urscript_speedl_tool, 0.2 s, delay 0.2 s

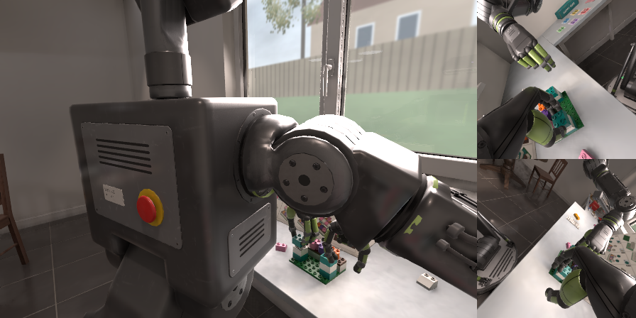R 233 365 500, 0 100 -1, -68 0 73, 40, tips 15 19 124, 24 74 125, 6 74 125, -10 40 66, -22 39 59. L 170 396 660, -1 100 0, -59 0 81, 26, tips 15 -25 124, 24 -66 126, 6 -66 125, -10 -43 56, -22 -42 51. Base. Camera 1234, -1 22 97, 100 3 0

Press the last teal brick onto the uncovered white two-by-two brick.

speedl(in_tool([0.000, 0.000, 0.000, 0.00, 0.00, 0.00]), a=5) # right
rq_move(148) # right
set_thumb([0.000, 0.000, 0.000]) # right
set_index([0.000, 0.000, 0.000]) # right
set_middle([0.000, 0.000, 0.000]) # right
set_ring([0.000, 0.000, 0.000]) # right
set_little([0.000, 0.000, 0.000]) # right
speedl(in_tool([-0.015, 0.002, 0.027, 0.00, 0.01, -0.04]), a=5) # left
rq_move(227) # left
set_thumb([0.000, 0.000, 0.000]) # left
set_index([0.000, 0.000, 0.000]) # left
set_middle([0.000, 0.000, 0.000]) # left
set_ring([0.000, 0.000, 0.000]) # left
set_little([0.000, 0.000, 0.000]) # left
set_base([0.000, 0.000, 0.00])
